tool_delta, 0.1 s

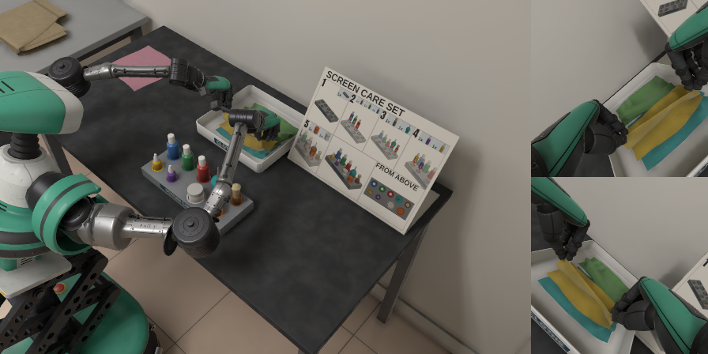R -9 1049 1093, 0 99 14, 50 -12 86, 0, tips 14 41 125, 21 49 125, 3 49 126, -12 47 122, -28 49 109. L -119 1049 1217, 15 99 2, -80 13 -59, 0, tips 15 -43 125, 23 -52 126, 4 -50 126, -13 -46 122, -28 -49 109. Base. Camera 1124, 1 75 66, 100 -1 0

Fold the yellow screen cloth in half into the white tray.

R497515488494499499500t502515495i499492497m501496498r500500500l500500500 L498485489506498501501t501488496i498511496m500505498r500500500l500500500 B500500500
